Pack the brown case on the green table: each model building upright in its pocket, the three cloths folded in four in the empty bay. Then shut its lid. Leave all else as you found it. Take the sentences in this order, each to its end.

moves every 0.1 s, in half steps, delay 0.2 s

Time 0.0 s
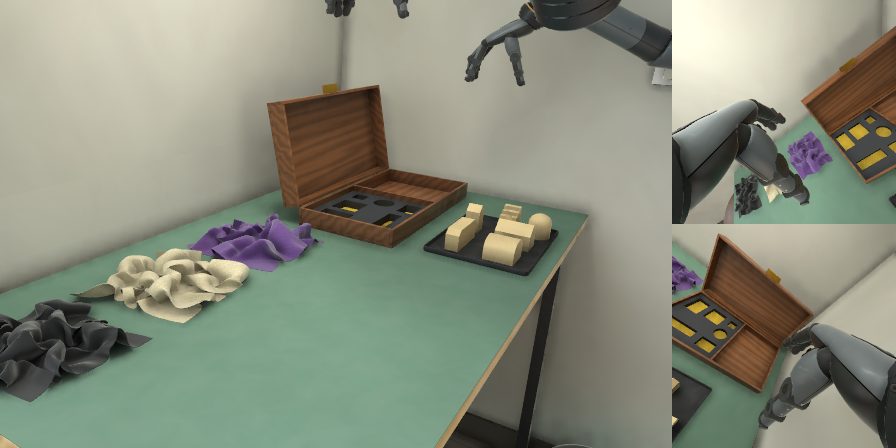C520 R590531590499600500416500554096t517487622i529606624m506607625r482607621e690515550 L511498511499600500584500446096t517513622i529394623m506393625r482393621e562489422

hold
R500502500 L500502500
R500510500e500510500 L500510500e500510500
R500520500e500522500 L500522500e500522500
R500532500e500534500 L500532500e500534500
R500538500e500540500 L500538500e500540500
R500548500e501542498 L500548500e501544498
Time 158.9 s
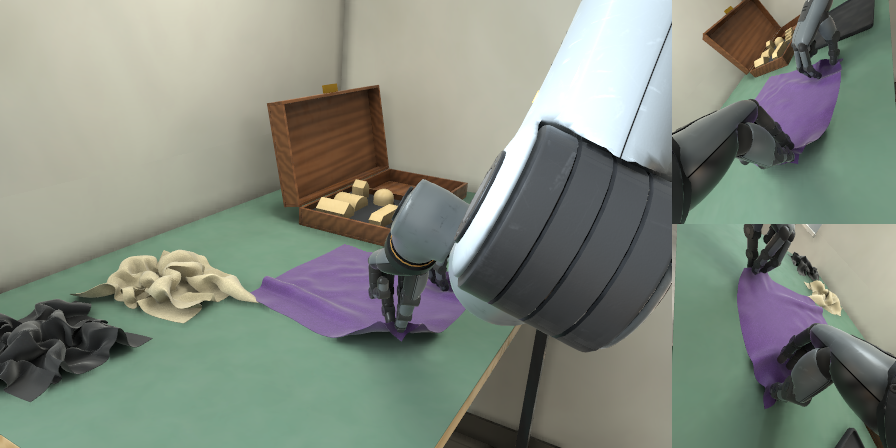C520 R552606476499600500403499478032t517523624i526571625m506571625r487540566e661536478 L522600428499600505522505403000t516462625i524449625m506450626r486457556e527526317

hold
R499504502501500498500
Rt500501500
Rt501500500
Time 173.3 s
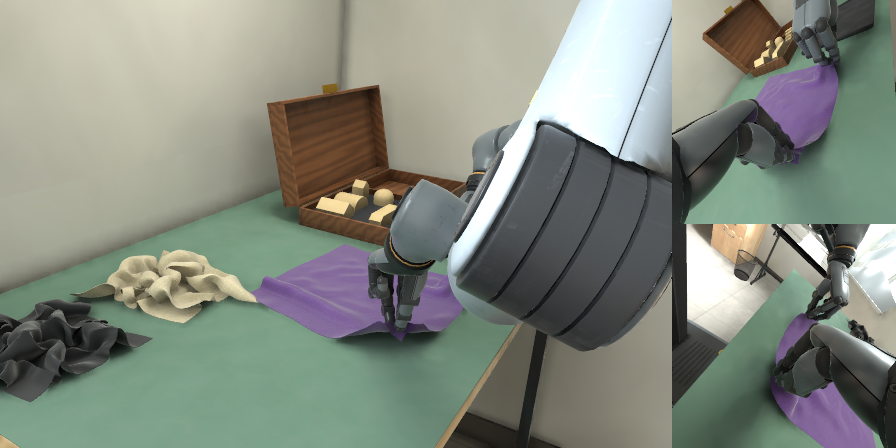C520 R557600468498600498444497417000t516539623i523546624m506548623r486543556e647516515 L522600428499600505522505403000t516462625i524449625m506450626r486457556e527526317

hold
R498494499 L500496500
R497488501 L498490499
R496482503 L497484501
R496480505 L497480501
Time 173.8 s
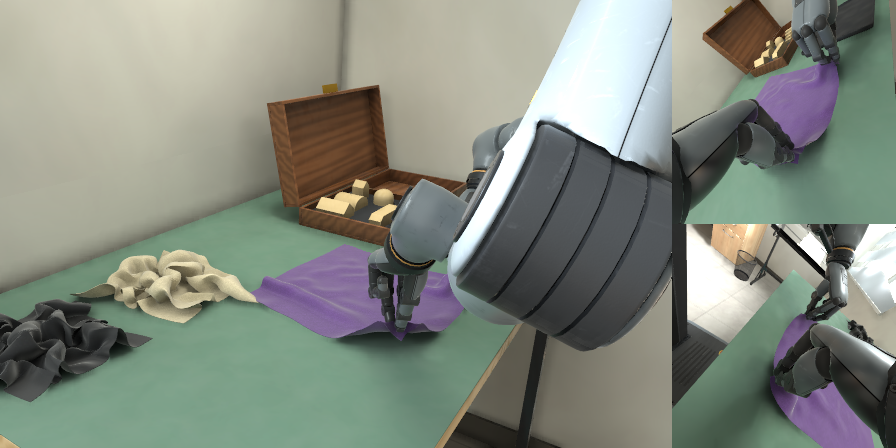C520 R557599468498600498444497418000t516539623i523546624m506548623r486543556e647516515 L522600428499600505522505403000t516462625i524449625m506450626r486457556e526526317

R495474506 L497476501
R493468506 L496472500
R492464507 L496466500
R492460507 L496462500
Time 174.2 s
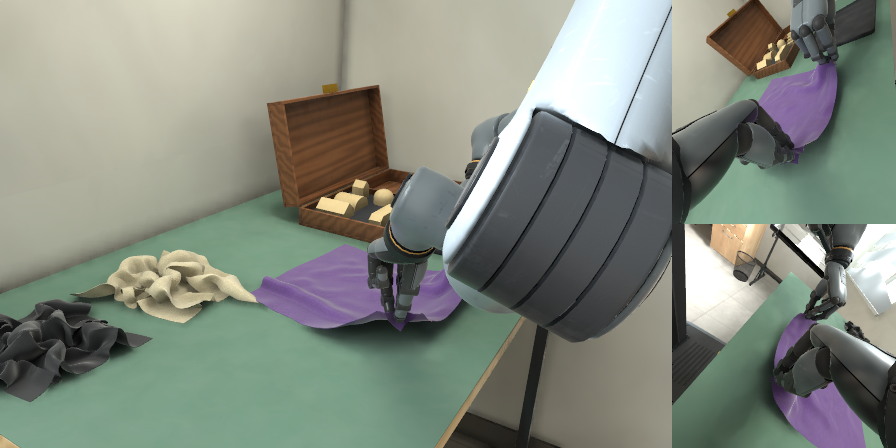C520 R556594469498600498444497418000t516539623i523546624m506548623r486543556e647514517 L521595429499600505522505403000t516462625i524449625m506450626r486457556e525524317

R489456508 L495458502
R489452508 L493456501
R489452510 L493454501
R489452508 L493454501
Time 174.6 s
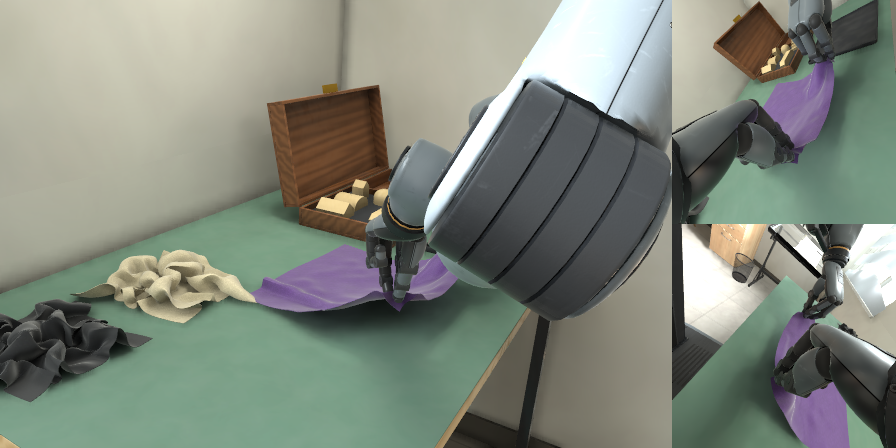C520 R554585471498600498444497417000t516539623i523546624m506548623r486543556e646509519 L520587429499600505522505403000t516462625i524449625m506450626r486457556e522520316

R489452510 L492456503
R487452509 L489458504
R483456512498502499500 L484460506
R479458517498504499500 L481462509
